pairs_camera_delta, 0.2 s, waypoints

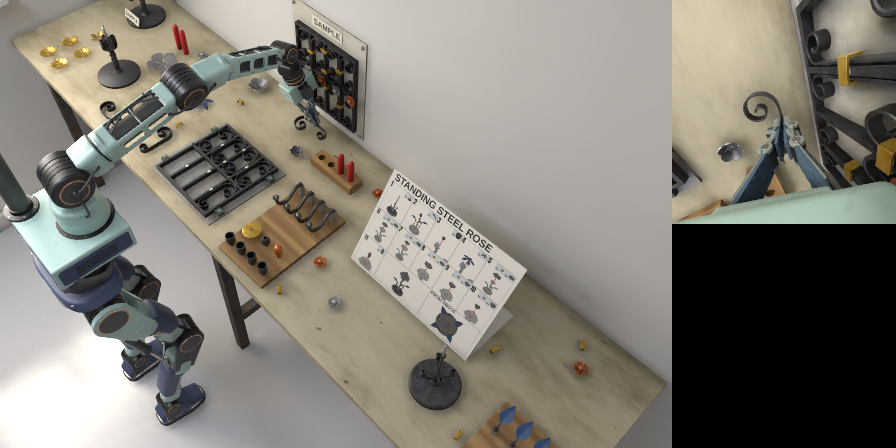R -72 -335 2021, 28 54 80, 72 -66 20, 2. Base. Camera 1468, 0 -60 -80

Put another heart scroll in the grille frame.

position x=-37 y=+3 z=-47 rotation rx=-1.4 ry=+5.2 rz=+9.3 grip=-2 | base forward=+0 left=+0 turn_left=+0.0
